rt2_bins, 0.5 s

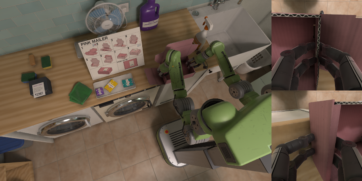R 513 -80 927, 9 43 -90, 3 90 43, 4, tips 18 -10 142, 18 10 143, -18 11 143, -18 -11 144. L 520 147 935, 7 7 -99, 4 100 8, 0, tips 18 5 147, 18 -9 146, -18 -6 146, -18 9 146. Base. Camera 64 549 2021, 34 -14 -93, -34 -94 2

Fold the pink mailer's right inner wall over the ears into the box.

0 128 128 128 128 128 128 255 128 128 128 128 128 128 128 128 128 128 128 128 128 131 130 128 128 128 246 127 136 131 129 118 132 129 120 131 129 139 132 128 128 128
